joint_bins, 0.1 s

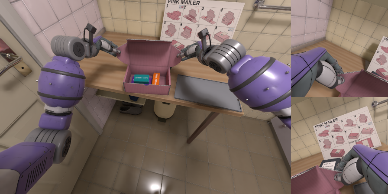R joints 80 40 -54 103 27 -55 107, 651 -87 982, 39 68 -62, 86 -50 0, 0, tips 15 40 124, 21 53 125, 4 54 126, -13 52 122. L joints 55 19 -2 103 29 -69 60, 646 195 982, 42 -66 -62, -84 -54 0, 0, tips 15 -41 124, 21 -54 125, 4 -57 125, -13 -54 122. Torso joints 414. Base. Head 7 53. Camera 166 9 1287, 60 7 -79, 12 -99 0

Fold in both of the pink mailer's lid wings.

124 121 128 135 111 108 143 0 128 128 128 128 128 128 128 128 128 128 128 128 123 121 125 137 105 123 143 0 128 129 128 128 128 128 128 128 128 128 128 128 128 128 128 128 128 128
